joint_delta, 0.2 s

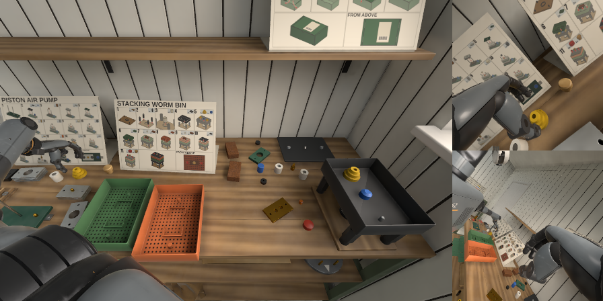R joints 9 60 41 132 137 -81 -21, 360 -204 440, 11 57 -82, 14 80 58, 24, tips 16 26 124, 25 67 124, 6 67 125, -13 40 66. L joints -25 71 33 53 94 -57 -36, 264 840 83, 1 -3 -100, -92 -38 0, 62, tips 16 -7 124, 27 -86 125, 6 -86 125, -13 -40 67. Torso joints 703. Base. Head 30 42. Camera 123 42 615, 64 37 -67, 50 -87 0

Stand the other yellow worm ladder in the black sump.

R500500501500501499500499t500499500i500501500m500500500r500500500 L516501487482492507495499t500500500i500500500m500500500r500500500 B500500500
